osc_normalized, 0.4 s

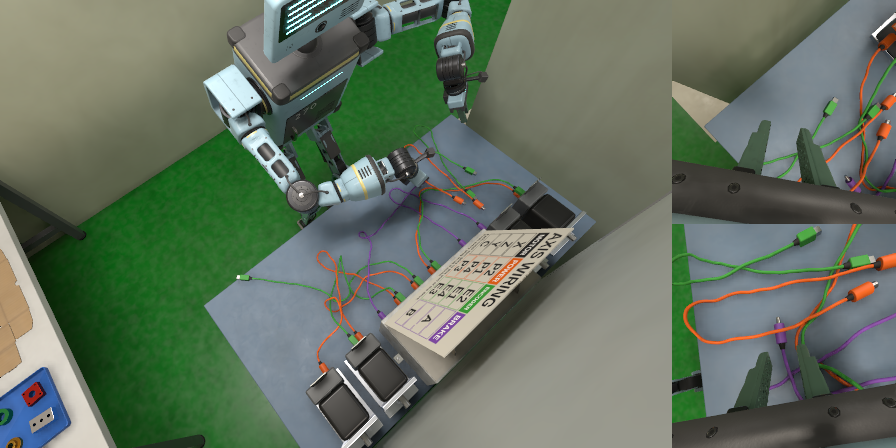R 492 123 89, 2 49 -87, 100 -1 1, 30. L 448 378 172, 34 25 -91, 58 -82 0, 31. Base. Camera 894 -494 1198, -37 23 -90, 64 76 -7

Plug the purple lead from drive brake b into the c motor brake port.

[-0.034, 0.115, -0.176, 0.009, 0.027, 0.051, 0.46, 0.000, 0.000, 0.000, 0.000, 0.000, 0.000, 0.43, 0.000, 0.000, 0.000]
